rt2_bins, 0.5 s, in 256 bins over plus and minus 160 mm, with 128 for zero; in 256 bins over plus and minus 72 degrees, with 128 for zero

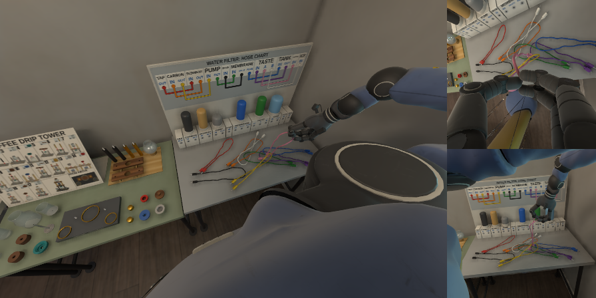R 343 -624 348, 42 16 -89, -47 -80 -37, 0, tips 0 -11 159, 15 5 161, -15 5 160. Base. Head -34 52. Camera 112 -53 905, 51 -35 -79, -57 -82 -1

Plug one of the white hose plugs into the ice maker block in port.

0 134 129 173 129 127 128 255 128 128 128 128 128 128 128 128 128 128 128 128 128 128
